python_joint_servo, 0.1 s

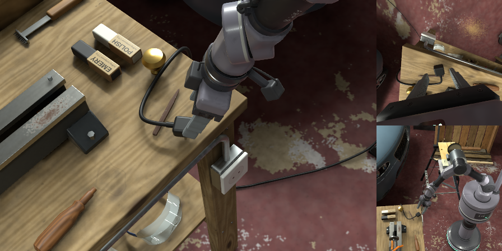R joints 92 47 102 36 17 -78, 53 -560 946, 15 -34 -93, 83 55 -6, 63. Torso joints 231. Camera 383 -160 1718, -33 -43 -84, -69 72 -9
arm.servo_j([1.606, 0.822, 1.777, 0.636, 0.296, -1.368])
arm.gripper.move(0.063)
torso.move(0.231)

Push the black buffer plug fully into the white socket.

arm.servo_j([1.604, 0.827, 1.779, 0.665, 0.280, -1.373])
